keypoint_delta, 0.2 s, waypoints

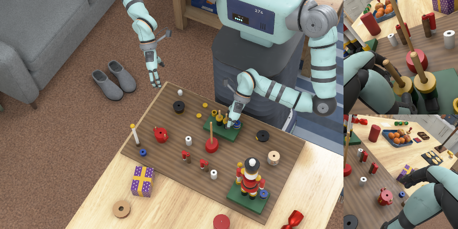R -179 1494 1079, 26 96 -5, -18 0 -98, 81, tips 13 -10 103, 20 89 104, 5 89 105. L 68 1685 972, -36 93 5, 13 0 99, 15, tips 14 -19 90, 15 -57 92, 5 -37 56. Base. Camera 1755, -8 85 52, 100 9 0

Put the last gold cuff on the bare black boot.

R509520480493500486506501521t500514501i500486501m500487500 L500500500500500505499500496t500501500m500500500 B500500500
